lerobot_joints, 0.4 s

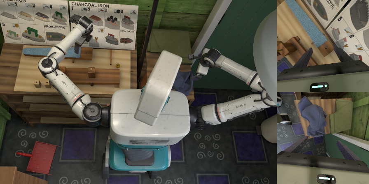R joints -4 129 18 133 -71 62 -21, 387 -301 272, 34 -6 -94, 90 -29 34, 128. L joints 90 48 -89 81 -104 90 94, 573 362 147, 14 19 -97, 88 -48 4, 93. Torso joints 369. Base. Camera -300 158 1425, 41 -10 -91, -1 -99 11
{"right_j1.pos": -3.9, "right_j2.pos": 129.2, "right_j3.pos": 18.2, "right_j4.pos": 132.7, "right_j5.pos": -70.7, "right_j6.pos": 62.2, "right_j7.pos": -20.9, "right_grip.pos": 100, "left_j1.pos": 89.8, "left_j2.pos": 47.9, "left_j3.pos": -88.7, "left_j4.pos": 80.5, "left_j5.pos": -104.0, "left_j6.pos": 89.9, "left_j7.pos": 94.2, "left_grip.pos": 73, "t1.pos": 368.7, "forward.pos": 0.0, "left.pos": 0.0, "turn_left.pos": 0.0}

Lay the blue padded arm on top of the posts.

{"right_j1.pos": -3.8, "right_j2.pos": 129.2, "right_j3.pos": 18.4, "right_j4.pos": 132.5, "right_j5.pos": -70.5, "right_j6.pos": 62.4, "right_j7.pos": -21.1, "right_grip.pos": 100, "left_j1.pos": 87.6, "left_j2.pos": 44.7, "left_j3.pos": -91.5, "left_j4.pos": 60.2, "left_j5.pos": -106.8, "left_j6.pos": 90.1, "left_j7.pos": 103.9, "left_grip.pos": 73, "t1.pos": 367.7, "forward.pos": -0.2, "left.pos": 0.0, "turn_left.pos": 0.0}
